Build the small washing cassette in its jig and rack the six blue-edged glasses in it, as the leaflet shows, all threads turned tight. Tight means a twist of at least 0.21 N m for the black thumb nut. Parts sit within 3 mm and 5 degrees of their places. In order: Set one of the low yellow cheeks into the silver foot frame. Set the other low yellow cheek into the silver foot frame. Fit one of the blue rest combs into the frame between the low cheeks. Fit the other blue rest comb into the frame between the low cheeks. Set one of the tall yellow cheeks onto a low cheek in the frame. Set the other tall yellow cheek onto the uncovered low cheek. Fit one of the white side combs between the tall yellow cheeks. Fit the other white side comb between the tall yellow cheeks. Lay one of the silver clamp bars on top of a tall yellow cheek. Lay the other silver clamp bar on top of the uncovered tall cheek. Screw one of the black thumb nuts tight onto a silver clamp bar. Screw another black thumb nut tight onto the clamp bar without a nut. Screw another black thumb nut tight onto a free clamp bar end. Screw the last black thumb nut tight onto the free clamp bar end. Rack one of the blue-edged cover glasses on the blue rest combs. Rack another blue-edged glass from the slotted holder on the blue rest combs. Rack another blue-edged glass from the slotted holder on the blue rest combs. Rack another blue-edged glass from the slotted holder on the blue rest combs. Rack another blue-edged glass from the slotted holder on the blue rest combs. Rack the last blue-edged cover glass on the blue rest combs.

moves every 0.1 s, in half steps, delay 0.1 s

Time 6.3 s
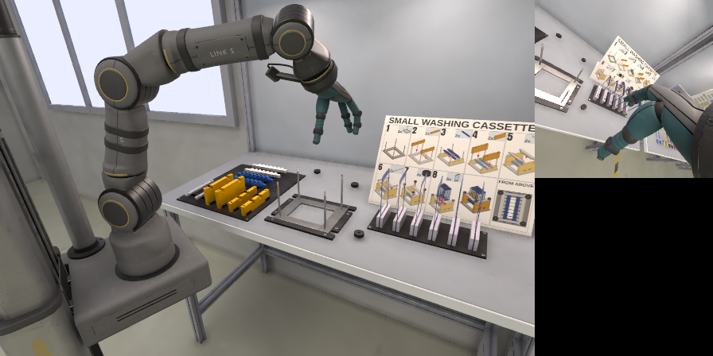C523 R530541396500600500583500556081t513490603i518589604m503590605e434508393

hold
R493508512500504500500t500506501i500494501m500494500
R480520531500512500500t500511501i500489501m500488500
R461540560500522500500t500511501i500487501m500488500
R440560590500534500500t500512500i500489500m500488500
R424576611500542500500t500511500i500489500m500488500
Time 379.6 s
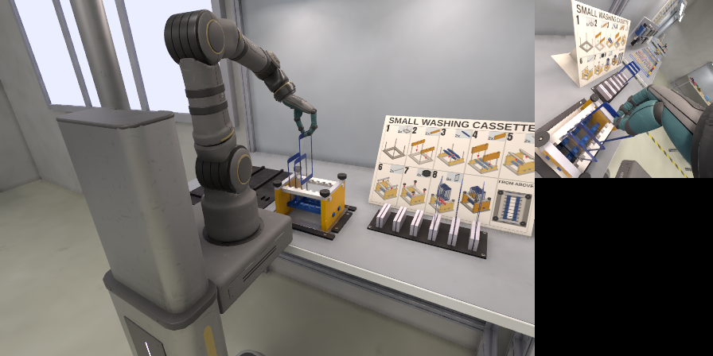C523 R522558461500600505588503453000t514535603i518545603m503543601e467493399

R503524499
R503528499502500501500
R503540499
R502552501
R502564501
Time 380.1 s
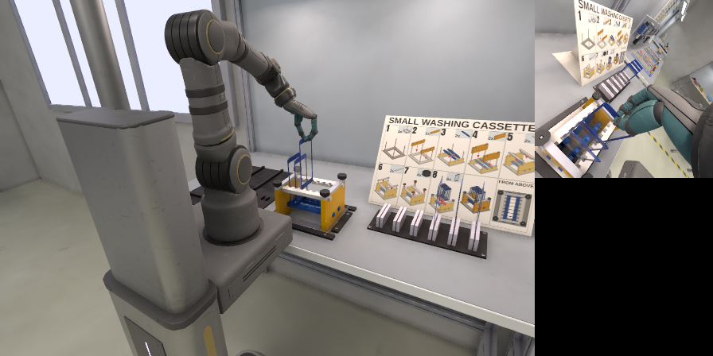C523 R522562461499600506589504454000t514535603i518545603m503543601e467493399

R500570500
R500564500
R500552500
R499536502
R497524503499500497500
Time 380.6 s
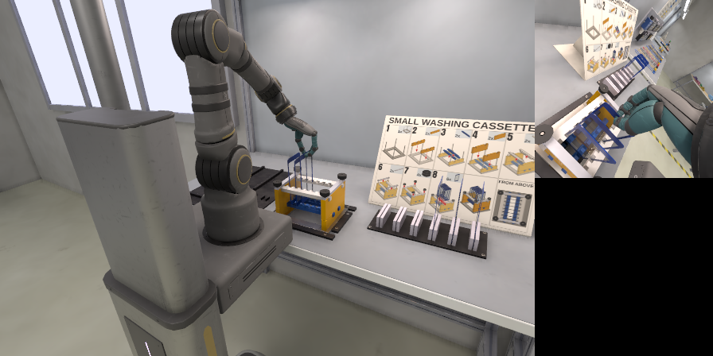C523 R522574461499600506588504454000t514535603i518545603m503543601e469492403

hold
hold
hold
R502500501
hold
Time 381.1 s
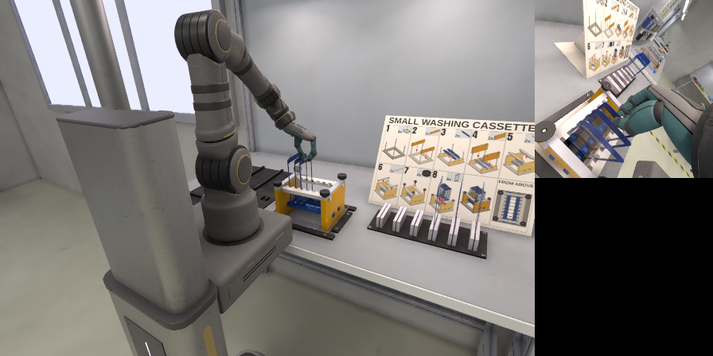C523 R521577461500600505589502454000t514535603i518545604m503543601e470492405

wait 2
Rt501506498i500496499
Rt500502499i500499499m500499499
Rt500499500i500501500m500501500
R503496499t500499500m500502500
R508478497t500498500i500502500m500502500
R524458491498500499500t500498500i500503500m500503500
R561456474498502499500t500498500m500502500
R601468456498504499500t500496501i500503501m500503502
R636486441497506501500t499495501i500503501m500504503
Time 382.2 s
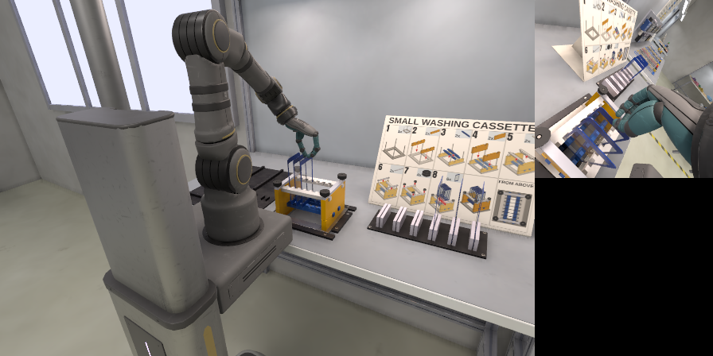C523 R524573460500600505589502453004t514532603i518548603m503547601e469492403

R655500432497506501500t499495501i500504501m500505503
R663508428496506500500i500503501m500504502
R667510425496506498500
R667512425496506498500t500499500m500502501
R667512424496506498500i500501500
